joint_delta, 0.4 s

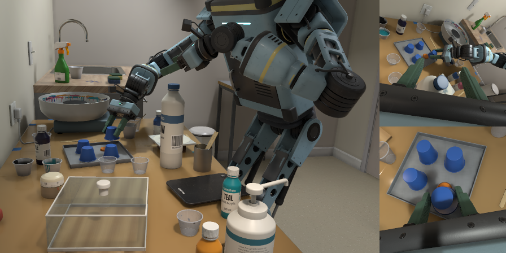R joints 67 39 -68 99 -149 50 35, 568 -149 753, 57 29 -77, 46 -89 1, 46. L joints 59 52 -32 127 -97 51 12, 468 119 1020, 37 -83 -43, -75 -53 39, 70. Torso joints 424. Base. Camera 949 1093 1117, -48 -84 -25, -87 48 5

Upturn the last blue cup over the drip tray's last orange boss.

R512443481395502453480499 B500500500
